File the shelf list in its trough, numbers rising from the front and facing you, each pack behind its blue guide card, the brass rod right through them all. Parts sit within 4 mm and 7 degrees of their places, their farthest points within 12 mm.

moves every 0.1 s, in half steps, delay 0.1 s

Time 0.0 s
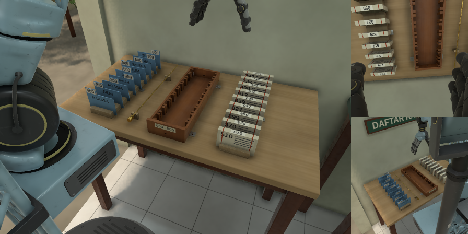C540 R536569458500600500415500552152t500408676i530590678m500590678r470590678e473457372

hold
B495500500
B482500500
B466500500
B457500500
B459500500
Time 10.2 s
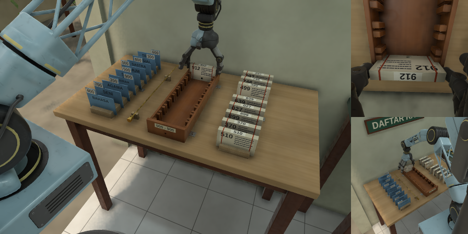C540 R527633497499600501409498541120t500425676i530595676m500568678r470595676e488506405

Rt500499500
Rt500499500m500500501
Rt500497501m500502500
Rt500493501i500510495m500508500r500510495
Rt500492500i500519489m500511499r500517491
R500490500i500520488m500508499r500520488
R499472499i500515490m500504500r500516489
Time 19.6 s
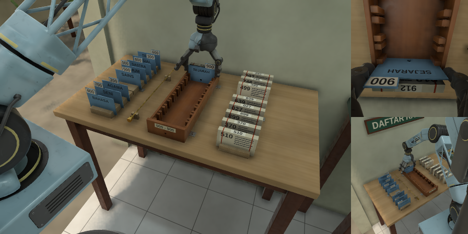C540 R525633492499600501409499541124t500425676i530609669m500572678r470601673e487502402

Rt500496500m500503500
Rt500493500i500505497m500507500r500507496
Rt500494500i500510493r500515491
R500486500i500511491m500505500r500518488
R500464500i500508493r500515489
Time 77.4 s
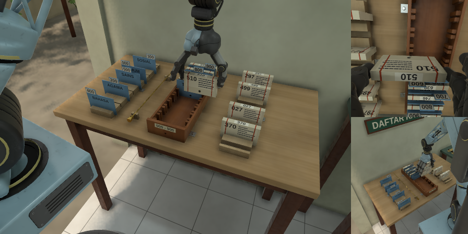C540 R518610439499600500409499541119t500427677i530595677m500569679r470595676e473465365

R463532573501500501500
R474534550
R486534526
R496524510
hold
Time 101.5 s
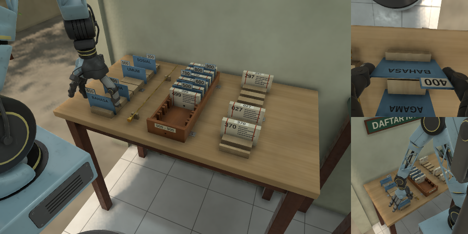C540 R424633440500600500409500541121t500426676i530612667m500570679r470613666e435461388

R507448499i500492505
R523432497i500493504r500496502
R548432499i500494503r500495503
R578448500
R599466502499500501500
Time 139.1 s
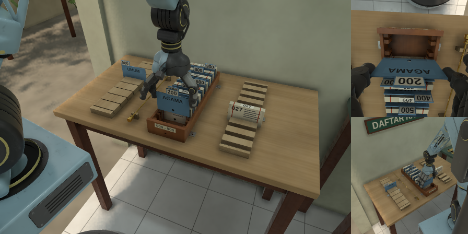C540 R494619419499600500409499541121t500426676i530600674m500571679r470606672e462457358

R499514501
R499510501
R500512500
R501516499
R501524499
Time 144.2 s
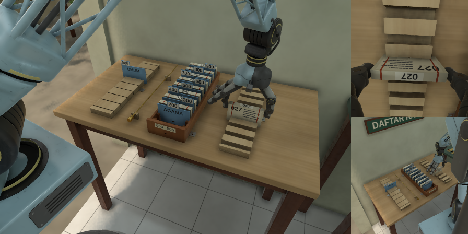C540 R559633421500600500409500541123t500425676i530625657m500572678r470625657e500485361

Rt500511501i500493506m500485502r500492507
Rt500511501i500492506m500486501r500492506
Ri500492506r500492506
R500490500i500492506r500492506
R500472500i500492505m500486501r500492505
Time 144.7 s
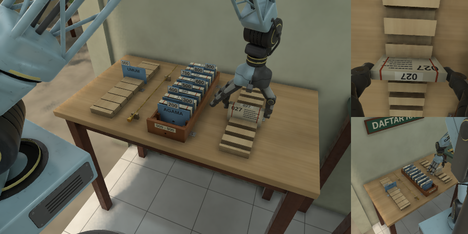C540 R560633421500600500409500541119t500427677i530614665m500569679r470614666e500485361

R500444500i500492505r500493505
R500416500i500493504
R494400500i500492504r500496502
R487396499r500501499
R466406498i500494503r500502499
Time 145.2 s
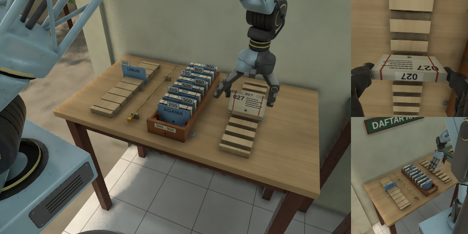C540 R559618421500600500409500541119t500427677i530603673m500569679r470605672e494478357

R441420495i500494502r500498501
R416442491r500497502
R401460490t500508501r500499501
R392476490r500499500
R390482490500500503500m500487501r500501499
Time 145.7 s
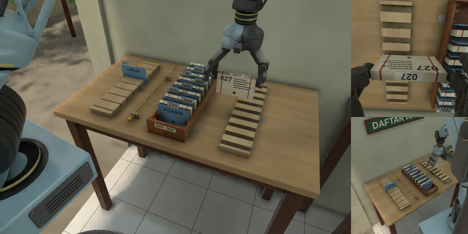C540 R543600419500600500409500541119t500427677i530594676m500569679r470604672e478464351

R390486490
R390488490r500497501
R388490491
R390490490
R395500490t500509501r500495502
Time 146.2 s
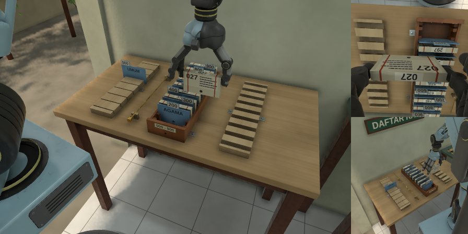C540 R515596417500600500409500541119t500427677i530594676m500569679r470601673e459453348

R399520491
R416544494r500495502
R443568495
R472580498
R490582499
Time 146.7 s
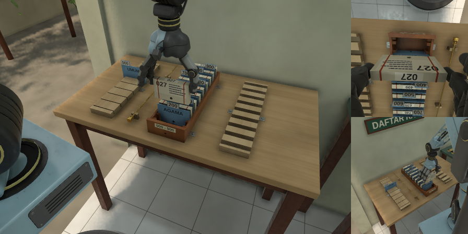C540 R493604415500600500409500541119t500427677i530594676m500569679r470596676e451450348

R497568500501500501500
R499550499
R501528499
hold
R500500500
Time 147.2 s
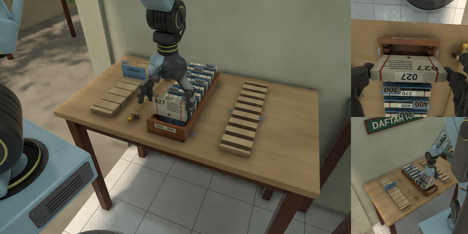C540 R491619414499600500409499541119t500427677i530594676m500569679r470595676e461456355

hold
hold
R501504501
R503508500
R503510500
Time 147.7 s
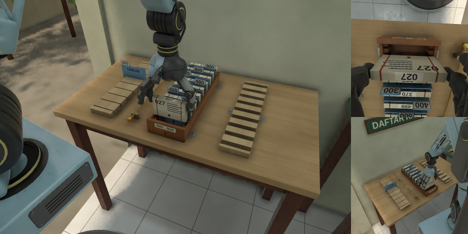C540 R491620414499600500409499541119t500427677i530594676m500569679r470595676e461456356

R500510500
R500512500
R500514500
R500520500
R499528499
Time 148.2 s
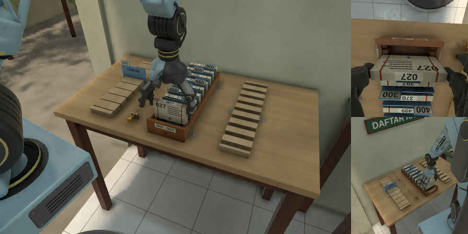C540 R492624414499600500409499541119t500427677i530594676m500569679r470595676e463457358

R500532500
R500532500
R500526500
R500522500t500507501m500490501
R500514500t500502500m500497500
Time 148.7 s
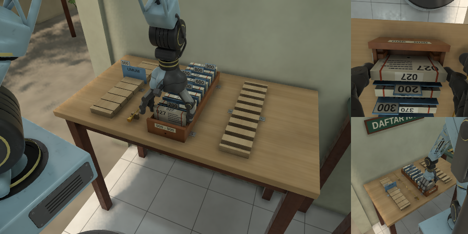C540 R492631414499600500409499541119t500427677i530594676m500569679r470595676e468461362

R500510500t500499500m500501500
hold
Rt500499500
Rt500499500m500500501
Rt500496501i500504498m500504501r500504498
Rt500495501m500504500
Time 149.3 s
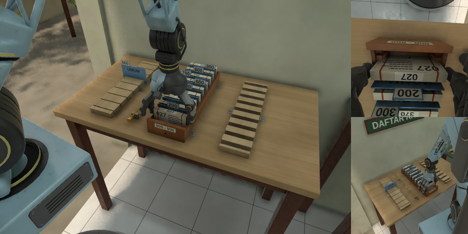C540 R492633414499600500409499541123t500425676i530594676m500571679r470595676e469462364

R499494499i500508496m500504500r500508496
R499478499t500497500i500517491m500505499r500516491
R500454500t500498499i500516491r500520488
R500424500i500518488m500504499r500518488
R497404506r500512491
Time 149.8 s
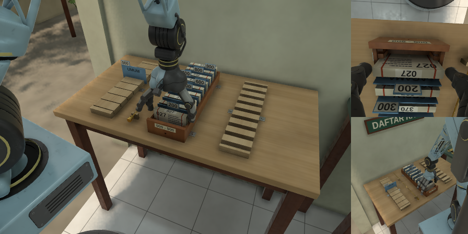C540 R492629414499600500409499541135t500419677i530610668m500578679r470611667e467460361

R489400520t500498499i500509493r500507494
R478414543i500506496
R464438568i500504497r500502498
R453460588
R447480600r500501499
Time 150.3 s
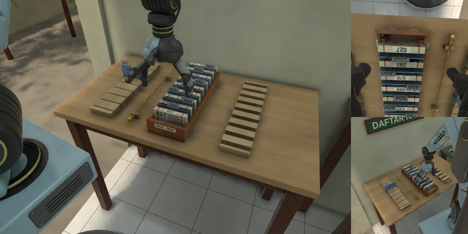C540 R488607422499600501409499541139t500417676i530624657m500580679r470624658e453452353

R446492601
R445498602
R446498604
R445498602
R445498603
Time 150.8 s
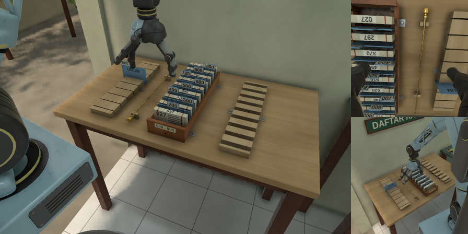C540 R474604447499600500409499541139t500417676i530625657m500580679r470625657e453456366

R445498602
R445500602501500499500
R446500601
R446502601
R447510600
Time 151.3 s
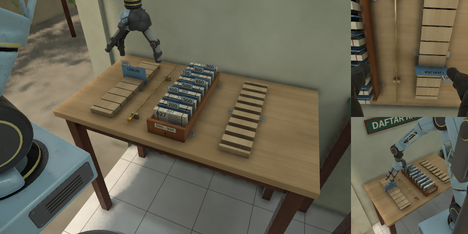C540 R461604471500600500409500541139t500417676i530625657m500580679r470625657e453463383

R452522593
R461540574
R472552551
R485550527
R493536510
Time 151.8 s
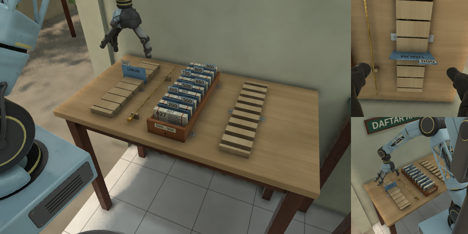C540 R449609493500600499409500541139t500417676i530625657m500580679r470625657e452475401

R499518501
R501506499
hold
hold
R500502500
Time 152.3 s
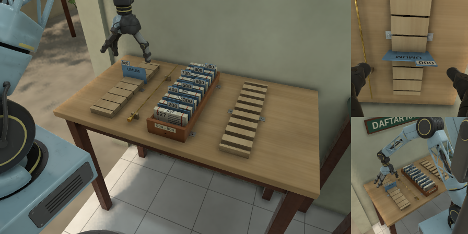C540 R448616496500600500409500541139t500417676i530625657m500580679r470625657e452477403

R500514500
R500530500
R500544500
R499552499
R499552499
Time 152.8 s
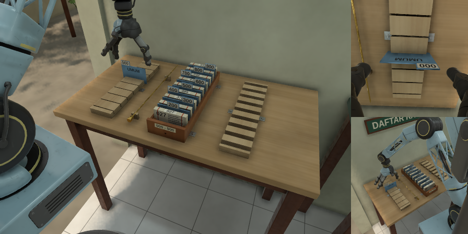C540 R448621496500600500409500541139t500417676i530625657m500580679r470625657e452479406

R500548500t500502500m500500499
R500538500t500506500m500496499
R500528500t500509500m500493500
R500512500t500510500m500490500
Rm500495500
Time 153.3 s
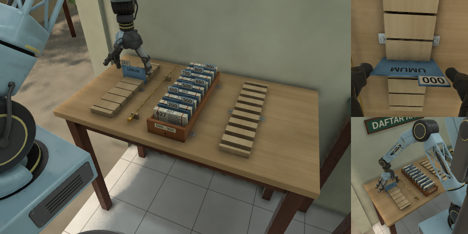C540 R448632496500600500409500541130t500423676i530625657m500576678r470625657e454485411

R500500500t500499500m500495500
Rt500496501i500499501m500496501r500499501
Rt500500501i500495505m500491501r500493506
Ri500493506m500493501
Rt500507501i500492507m500491501r500492506
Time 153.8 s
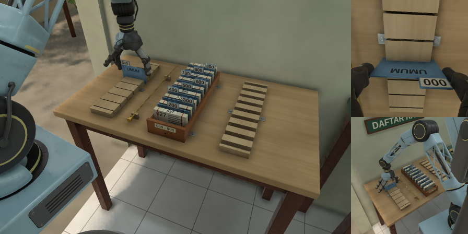C540 R448633496500600500409500541123t500423676i530624658m500570678r470623658e454485411

R500490500i500493506r500492506
R500470500i500495503r500492506
R501442496r500492505
R506418489i500499501r500492505
R514408474r500492505
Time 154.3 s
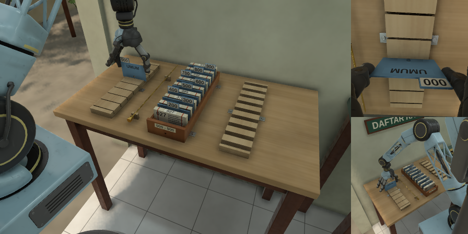C540 R448627496500600500409500541121t500425676i530609670m500569678r470611668e453482408

R525416452r500492504
R534434427
R543454410
R547470400
R550480398
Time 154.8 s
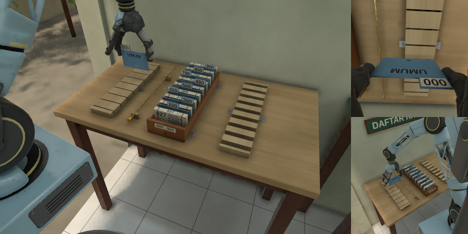C540 R454608482500600501409500541121t500425676i530610669m500569678r470600673e453468391

R550482398
R550484398499500501500
R550484398
R550484398
R550482398
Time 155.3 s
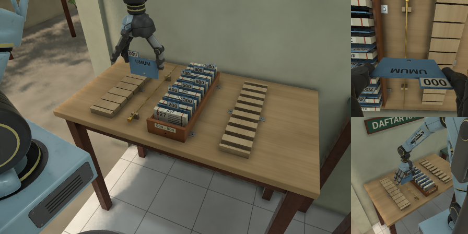C540 R467604456499600501409499540121t500425676i530610669m500569678r470600673e452457371

R550484398
R550484398
R550484398
R548488399
R547500400
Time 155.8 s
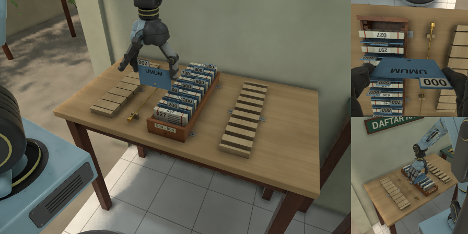C540 R479600430499600501409499540121t500425676i530610669m500569678r470600673e447450353

R541522412
R534548427499500501500
R523568453
R514578477
R504570493
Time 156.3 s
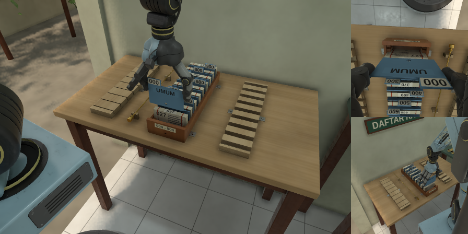C540 R489608410498600501409498540121t500425676i530610669m500569678r470600673e450450347

R500554500
R499530501
R497512500
hold
hold
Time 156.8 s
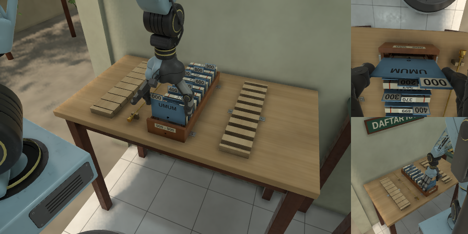C540 R490619409499600501409498541121t500425676i530610669m500569678r470600673e458454353

hold
R500504500
R500508500
R500512500
R500510500
R500512500
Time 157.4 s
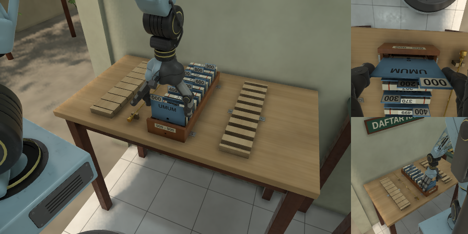C540 R489621409499600501409498540121t500425676i530610669m500569678r470600673e459455354

R500514500
R500522500
R500528500
R500534500
R500532500
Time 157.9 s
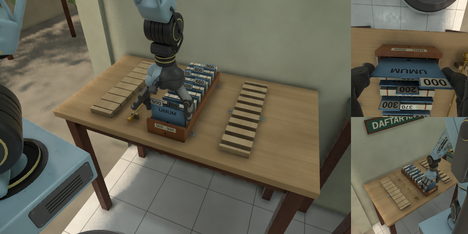C540 R489625409499600501409498541121t500425676i530610669m500569678r470600673e463457357

R499528499
R500522500t500504501m500493501
R500514500t500501500i500501500m500498500
R500508500t500499500m500501500
R500504500
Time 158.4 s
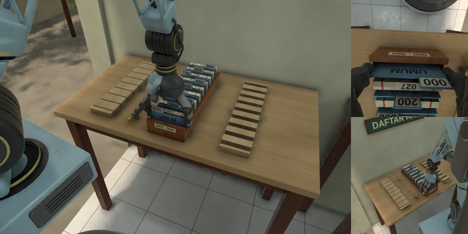C540 R489632409499600501409498540122t500425676i530610669m500569678r470600673e467460361

Rt500499500m500501500
Rt500499500i500499501m500501500
Rt500497500i500500501m500503500
Rt500494500i500504497m500507500r500508496
Rt500494500i500509493m500508500r500514492
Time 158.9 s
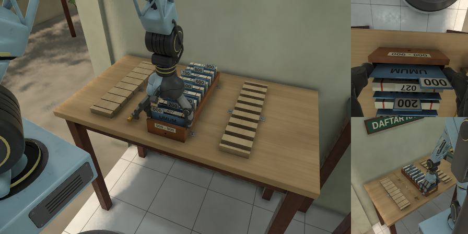C540 R489633409499600501409499540126t500423676i530611669m500572678r470600673e467460362

Rt500495500i500507495m500507500r500511494
Rt500495500i500499500m500507500r500499500
Rt500493500i500486508m500508500r500487507
Rt500493501i500479512m500509500r500481510
Ri500481510r500485508
